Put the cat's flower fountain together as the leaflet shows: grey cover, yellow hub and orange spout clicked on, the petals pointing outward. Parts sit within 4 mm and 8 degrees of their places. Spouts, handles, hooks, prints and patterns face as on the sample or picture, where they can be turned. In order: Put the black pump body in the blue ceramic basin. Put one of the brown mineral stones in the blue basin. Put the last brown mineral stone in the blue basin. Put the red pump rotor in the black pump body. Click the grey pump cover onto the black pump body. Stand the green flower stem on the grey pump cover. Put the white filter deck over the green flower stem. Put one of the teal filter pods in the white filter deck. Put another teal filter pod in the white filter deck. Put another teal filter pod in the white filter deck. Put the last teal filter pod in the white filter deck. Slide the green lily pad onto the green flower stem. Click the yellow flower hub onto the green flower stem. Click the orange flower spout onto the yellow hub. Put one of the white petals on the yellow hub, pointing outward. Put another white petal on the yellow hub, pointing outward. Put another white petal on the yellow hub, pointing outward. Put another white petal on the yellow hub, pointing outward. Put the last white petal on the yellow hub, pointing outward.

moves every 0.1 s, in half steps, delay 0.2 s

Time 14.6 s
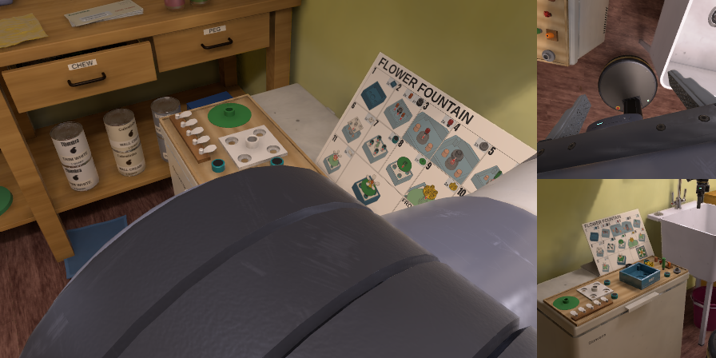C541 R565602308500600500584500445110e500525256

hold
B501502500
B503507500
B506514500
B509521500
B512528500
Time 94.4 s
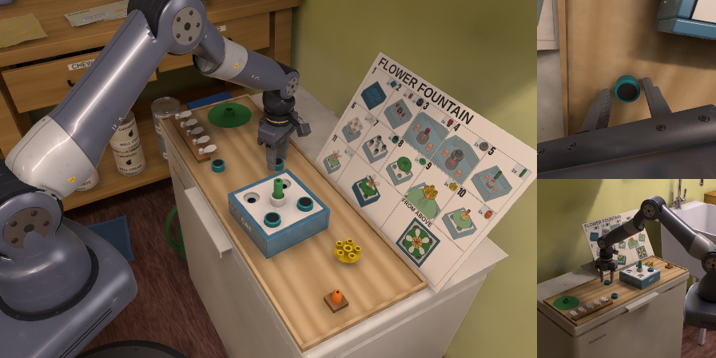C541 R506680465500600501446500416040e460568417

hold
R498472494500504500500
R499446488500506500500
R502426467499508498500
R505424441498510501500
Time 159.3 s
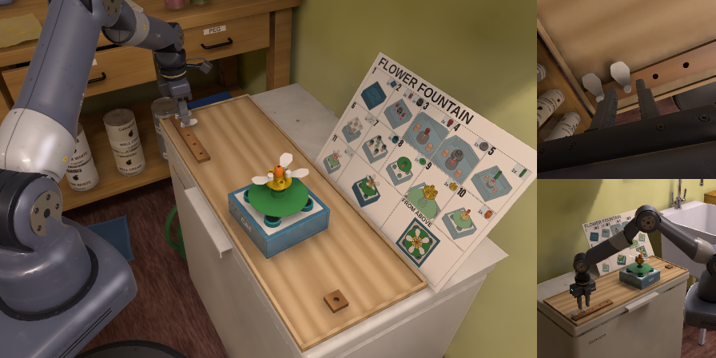C541 R442674506506600501538499408028e422567437

R501520498
R501514498500498500479
R501506498
hold
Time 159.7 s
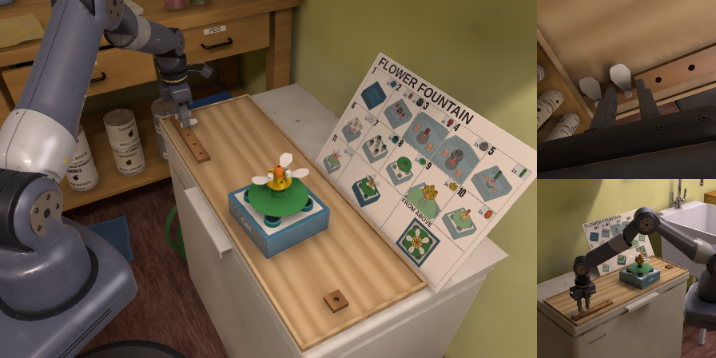C541 R442677506506600501538499408028e423569438

R499498498500502500500
hold
hold
hold
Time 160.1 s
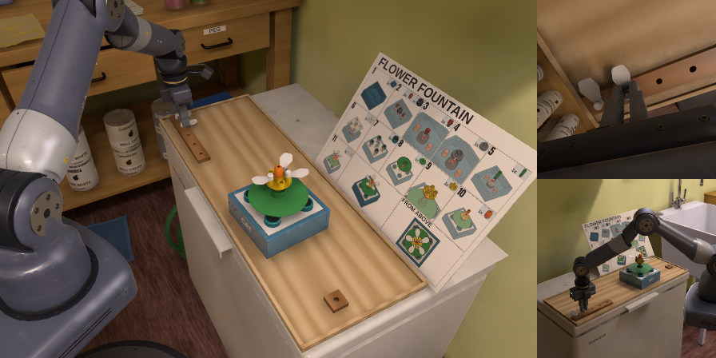C541 R442678506506600501538498408009e423570439

hold
R501498496502500499497
R501498496502500499505
hold
R499498498
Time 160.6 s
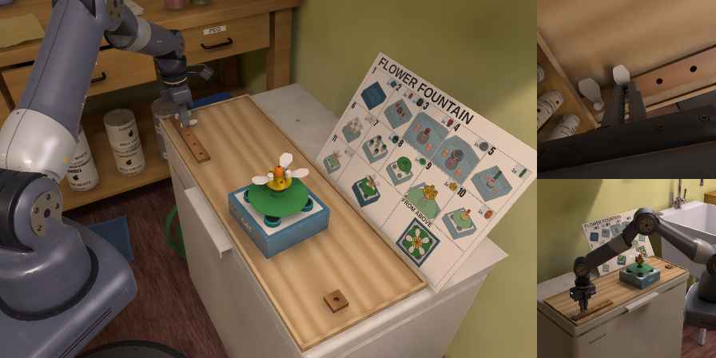C541 R442678506506600502538499408008e423569438

R499496498
R499482498
R503462495501502502500
R517444477500512500500
R532432456499524498500
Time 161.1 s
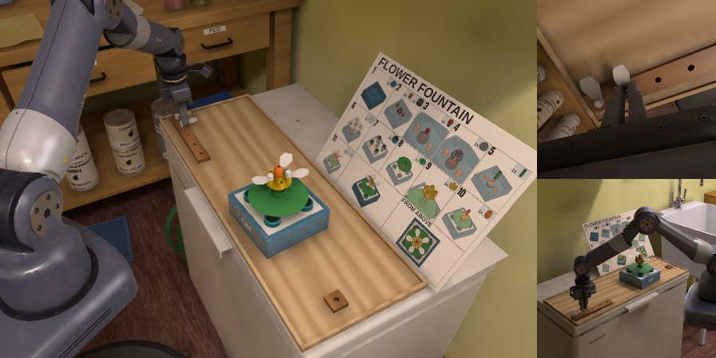C541 R442676506506600502538499408008e423568438

R542430433499534498500
R553434418501542498500
R557442409501544498500
R559448404499546496500
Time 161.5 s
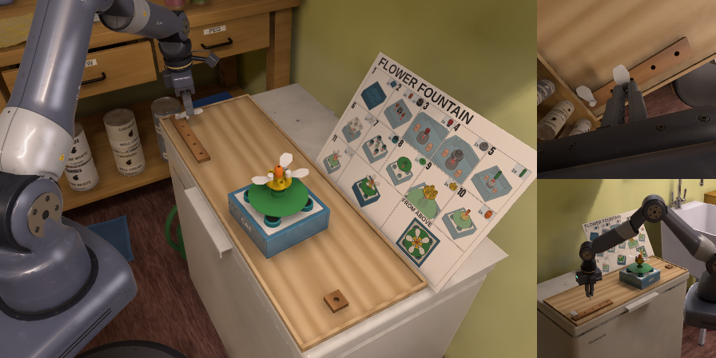C541 R450662495507600501519499402008e425557429

R559454402499546496500
R558458400499546496500
R560460397499546496500
R558464400497546497500
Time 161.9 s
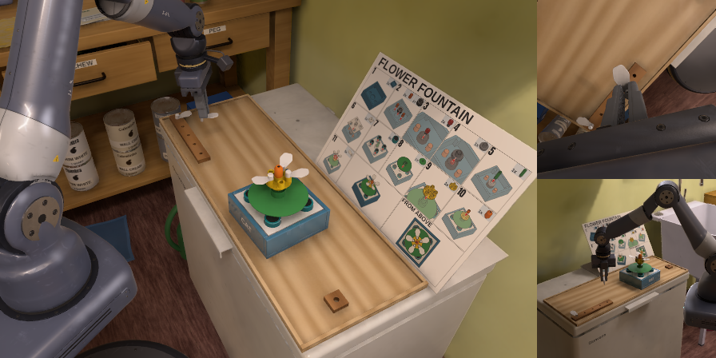C541 R463651474509600498484500401008e428544415

R558468400498544499500
R560468397498546499500
R560472397497546497500
R562476399497544497500
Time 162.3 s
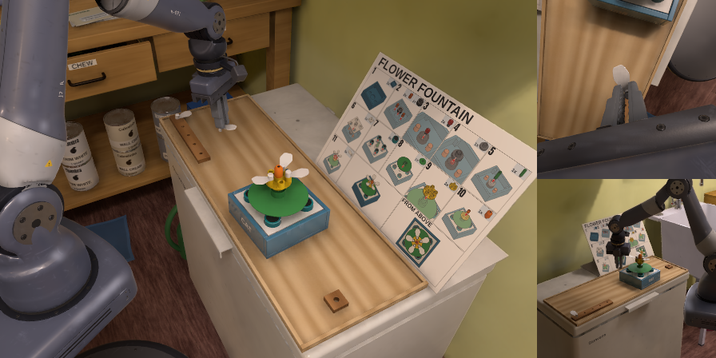C541 R476643452510599494451500413008e431536401

R564478398497546497500
R564480398497546497500
R565486402497544497500
R568494405497546497500
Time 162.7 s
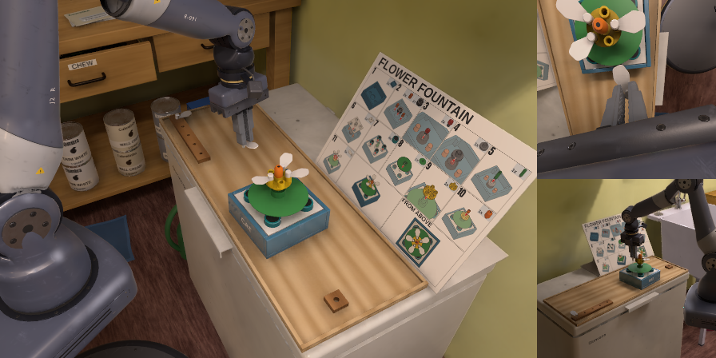C541 R490638430508599489424500435008e433533389

R565510425495546497500
R557524450496544499500
R535528484498538499500
R513524509497530497500
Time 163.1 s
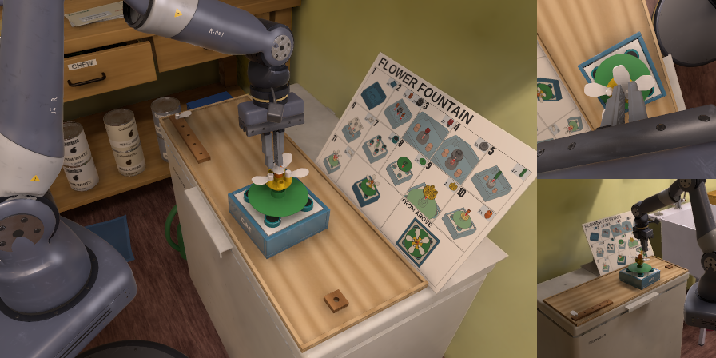C541 R504639411505599484406500466008e440533383

R502514514498518499500
hold
hold
hold
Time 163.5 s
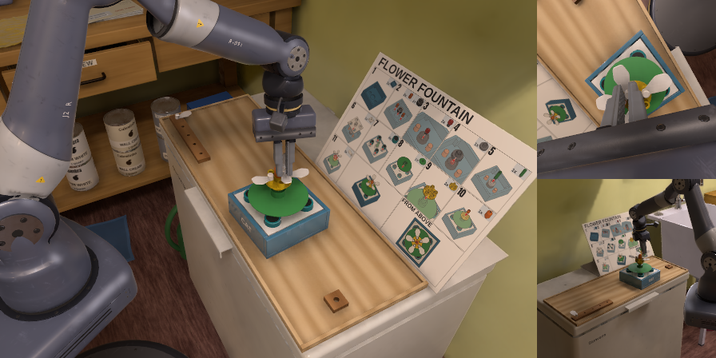C541 R507643412503598482401500484008e446537386

hold
hold
R496500501
hold
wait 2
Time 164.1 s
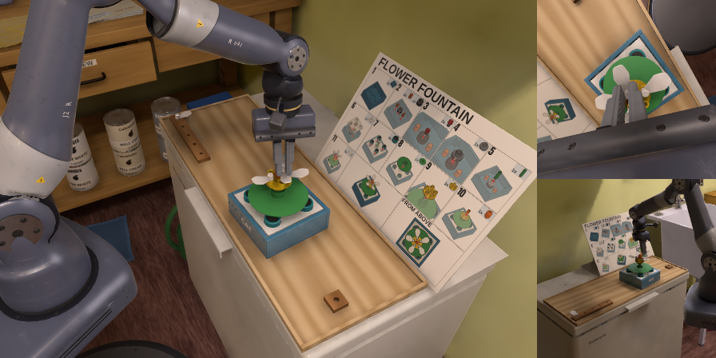C541 R507643412503598482401500484008e446537386

R498500499
R495502497500498500500
R495504497500496500500
R497504497
R499506498
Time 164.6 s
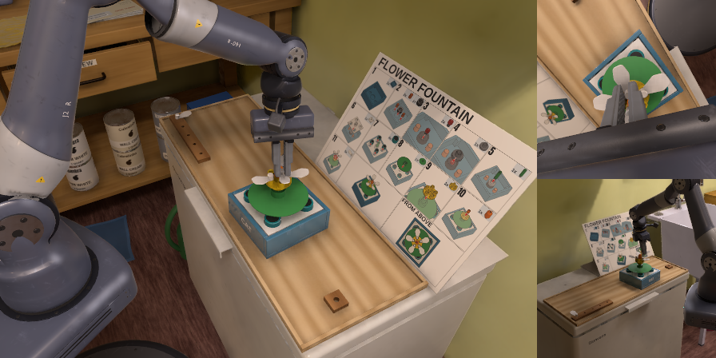C541 R506643412503598482401500483008e446537386

R499508498
R499510498
R499510498
R500510500
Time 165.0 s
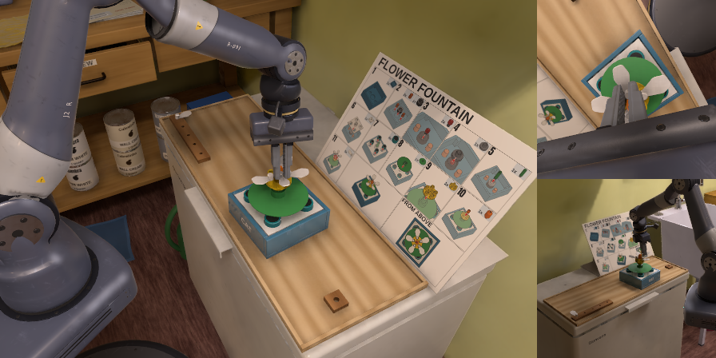C541 R506645412503598482402500482008e446537387

R498510501
R498510499
R499512498
R500510500
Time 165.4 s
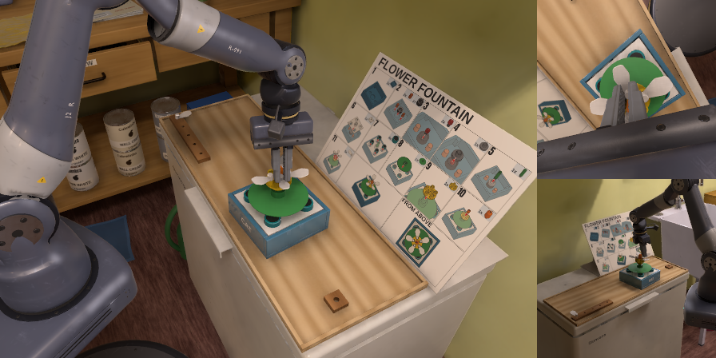C541 R506647412503598482402500482008e447538387

hold
hold
hold
R498502501500500500510
R498500501500500500507
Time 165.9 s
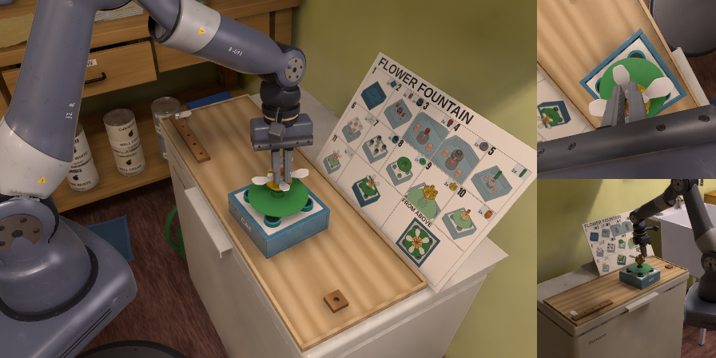C541 R506648412503598482402500482008e448538388

R499498498
R499496498
R499490498
R498482501502498499500
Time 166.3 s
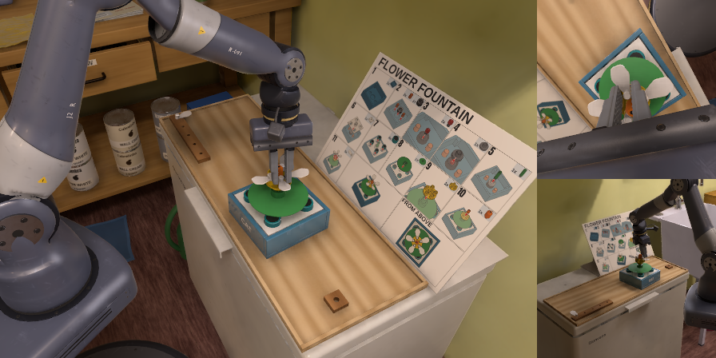C541 R506648412503598482402500482015e447538388

R490458509502490499500
R479442522502480499500
R460456552502468501500
R442488577502462501500
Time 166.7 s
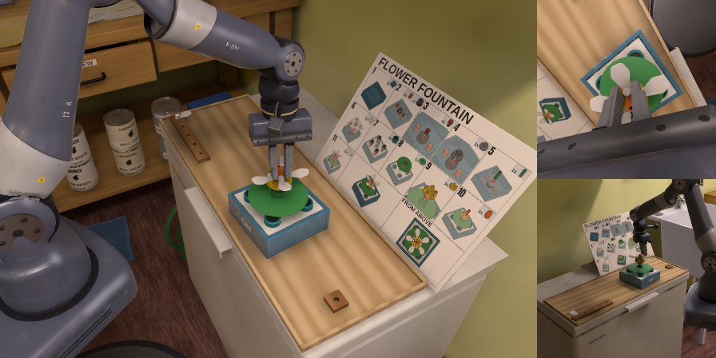C541 R506643413504598483402500479015e445536386

R433510592502458501500
R437520589502460501500
R437528591503460503500
R439532591503460503500
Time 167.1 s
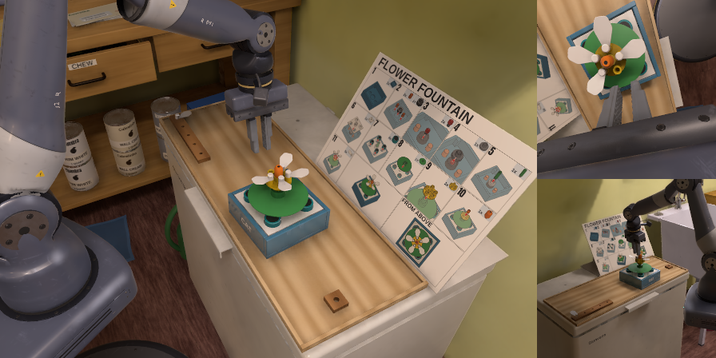C541 R494639428508599486411500454015e437534389

R441534588502460501500
R440536586502460501513
R440536586503460503500
R440538586503458503500
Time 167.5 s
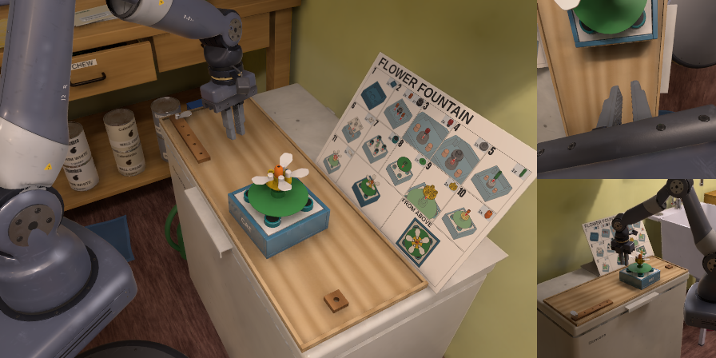C541 R480646449510599490430500429015e434537400

R441538588503458503500
R441540590501460504500
R441540588501460504500
R441540588501458504500
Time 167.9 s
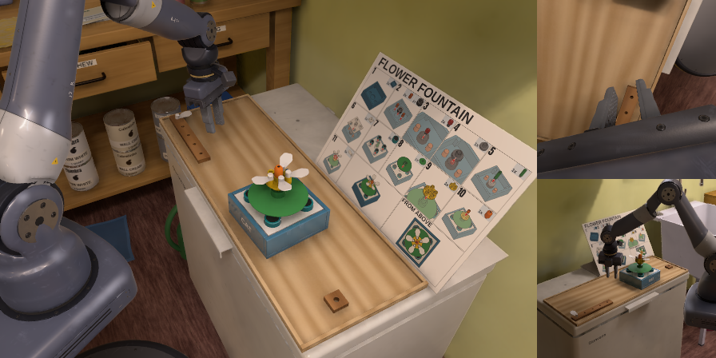C541 R467654468511599494456500410028e431543412

R442538588503458503500
R442538588503460503500
R442536588501460504500
R442536588501460504500
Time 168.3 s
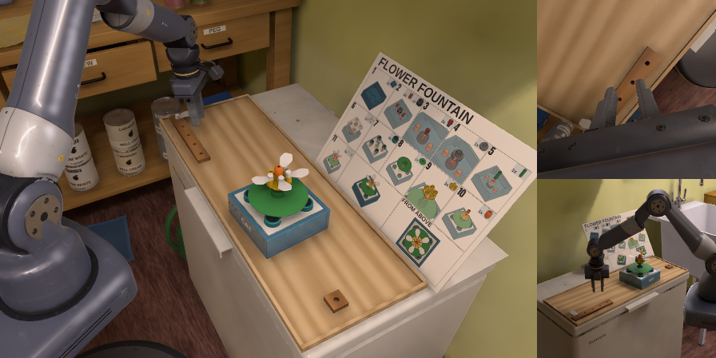C541 R454663488509600497486499401028e427554426

R449530580501460504500
R456522568501460504500
R470512549501464502500
R480506532501472502500
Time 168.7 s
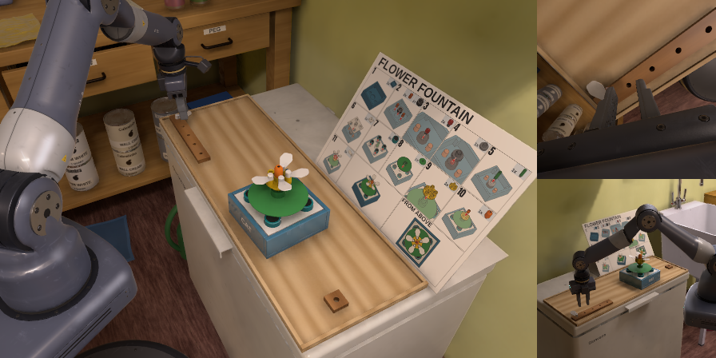C541 R441671508507600500517499401028e422568438

R491500515501484502500
hold
hold
R501498498
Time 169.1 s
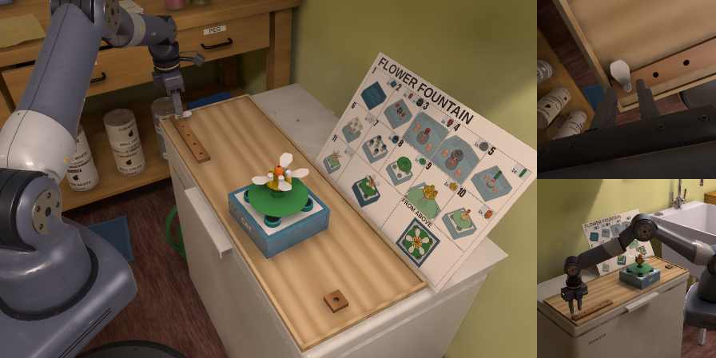C541 R436674516506600501537499407028e419575442

hold
hold
R501498498
R503498497
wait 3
